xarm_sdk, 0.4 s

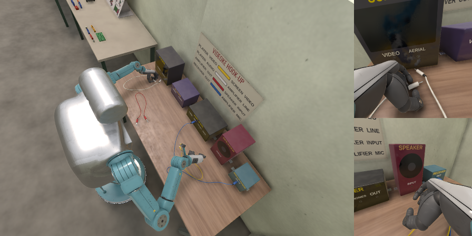R 500 -278 116, 46 45 -76, 70 -71 0, 15, tips 17 25 106, 17 68 108, 6 44 74. L 581 458 -3, 13 -51 -85, -97 -25 0, 15, tips 17 -26 106, 17 -68 108, 6 -44 74. Base. Camera 78 -458 1196, 35 37 -86, 85 -51 13
right.set_servo_cartesian([499.5, -277.7, 115.7, 179.8, -40.2, 44.8])
right.set_gripper_position(136)
right.move_thumb(17.2, 25.4, 106.2)
right.move_index(17.5, 67.7, 107.9)
right.move_middle(6.3, 43.8, 73.9)
left.set_servo_cartesian([581.1, 457.9, -2.7, 180.0, -32.0, -75.3])
left.set_gripper_position(131)
left.move_thumb(17.2, -26.0, 106.2)
left.move_index(17.1, -67.9, 107.9)
left.move_middle(6.4, -43.7, 74.4)
base.move(0.0, 0.0, 0.0)

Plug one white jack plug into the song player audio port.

right.set_servo_cartesian([499.4, -277.7, 115.5, 179.9, -40.2, 44.8])
right.move_thumb(17.1, 26.1, 107.0)
right.move_index(17.5, 67.9, 108.0)
right.move_middle(6.3, 43.9, 73.9)
left.set_servo_cartesian([581.3, 458.0, -3.7, 180.5, -31.7, -75.6])
left.set_gripper_position(63)
left.move_thumb(18.1, -31.1, 106.2)
left.move_index(18.1, -62.9, 107.9)
left.move_middle(6.4, -43.8, 74.7)
